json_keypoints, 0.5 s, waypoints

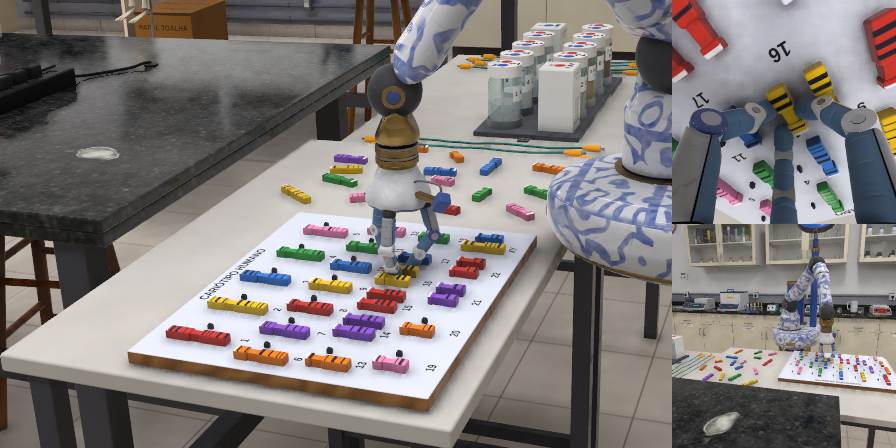R 392 261 885, 1 0 -100, 86 51 0, 17, tips 0 -16 146, 16 9 146, -14 7 146. Base. Camera -128 1631 1506, 38 -85 -35, -92 -39 -5
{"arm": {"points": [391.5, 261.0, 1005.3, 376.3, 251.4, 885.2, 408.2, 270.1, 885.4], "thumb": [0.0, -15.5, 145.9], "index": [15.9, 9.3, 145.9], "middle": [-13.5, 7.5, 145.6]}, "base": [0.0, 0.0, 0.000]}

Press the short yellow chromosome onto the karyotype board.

{"arm": {"points": [391.5, 260.1, 1006.1, 376.1, 250.4, 886.0, 408.5, 269.4, 886.2], "thumb": [0.0, -16.6, 146.0], "index": [16.9, 9.4, 146.0], "middle": [-14.0, 7.8, 145.1]}, "base": [-0.1, -0.1, 0.000]}
